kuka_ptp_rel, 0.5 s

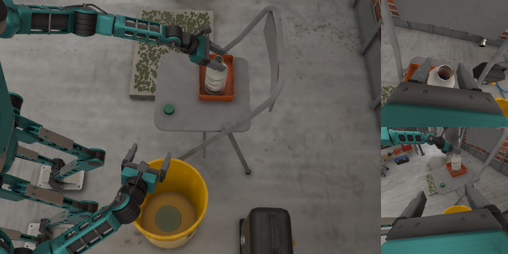R joints 29 28 -37 92 -89 52 -57, 491 -17 732, 22 90 -38, 97 -24 0, 94. L joints 48 33 -45 41 -121 20 -5, 709 395 643, 83 -2 -56, -1 -100 1, 63. Torso joints 43. Camera 599 -463 1807, 0 45 -89, 100 3 2

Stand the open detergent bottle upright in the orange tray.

L: PTP_REL {A1 -7.29, A2 7.50, A3 4.02, A4 18.01, A5 -13.91, A6 5.87, A7 16.49}
L: GRIP(93.5)
